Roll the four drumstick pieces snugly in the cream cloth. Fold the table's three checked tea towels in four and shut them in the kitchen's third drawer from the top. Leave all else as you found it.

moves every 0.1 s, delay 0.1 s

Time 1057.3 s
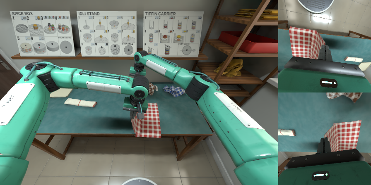C543 R488621400478598501597522497002e564573331 L485622327478597501403478504002e406556329 E500542

R481519499500500504500 L481519499500500504500
R496516499500500504500 L496516498500500504500
R512512498500500504500 L511512498500500504500
R515506498 L515507498
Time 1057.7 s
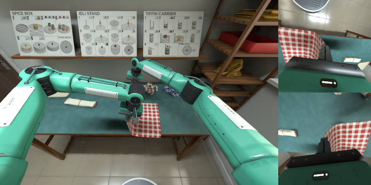C543 R487629399472596501596528497002e564578330 L484629326471596501404471504002e407559329 E500542

L508502499
R500499498
hold
hold
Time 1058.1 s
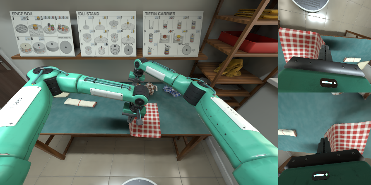C543 R487629399472596501596528497002e566579330 L484630326471596501404471504002e409560330 E500542

R510505499501500502500 L510505499501500502500
R519510499501500504500 L519510499501500503500e527504507
R525513499500500505500 L525513498500500504500e533506508
R524511498500500504500 L524512499500500504500e532506506
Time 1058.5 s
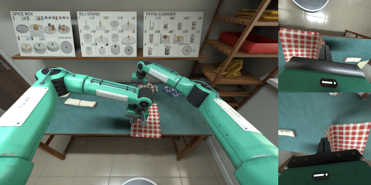C543 R493634399468595502595532497002e572583328 L490634326468595501405468503002e417562331 E500542

R522513497500500504500e520512496 L522513498500500504500
R521511498500500504500e519509495 L521512499501500504500
R522514498500500504500e518511493 L522515498501500504500
R523517498500500504500e517513493 L523517498500500503500
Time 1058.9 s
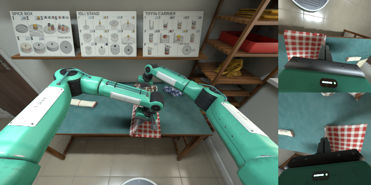C543 R502639399462593502593538497002e582587325 L500639326462592502408462503002e431565333 E500542

R524517499500500504500 L524517498500500503500
R524518498500500503500 L523518498500500503500
R523517498500500503500 L523517499501500503500
R522518498500500504500 L523518498501500503500
